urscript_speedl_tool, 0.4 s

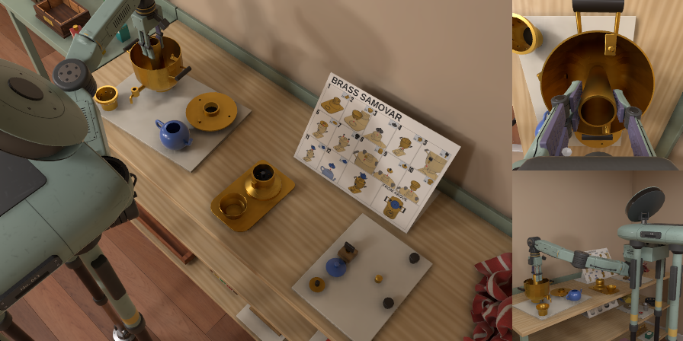R -343 1121 1303, 0 100 0, 60 0 80, 43. Base. Camera 1311, -1 81 58, 100 1 0

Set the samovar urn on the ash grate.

speedl(in_tool([-0.169, -0.042, -0.103, 0.00, 0.00, 0.04]), a=5)
rq_move(185)
set_base([0.000, 0.000, 0.000])
